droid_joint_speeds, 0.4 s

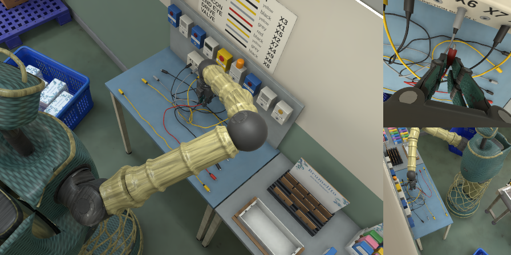R joints 126 35 39 105 -68 -57 66, 745 -208 1001, 4 -1 -100, -25 -97 0, 13. Torso joints 689. Base. Camera -40 -597 2272, 43 24 -87, 58 -81 6

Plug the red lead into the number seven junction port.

[-0.07, 0.10, -0.07, -0.13, -0.01, 0.03, -0.21, 1.00, 0.000, 0.000, 0.000, 0.000]
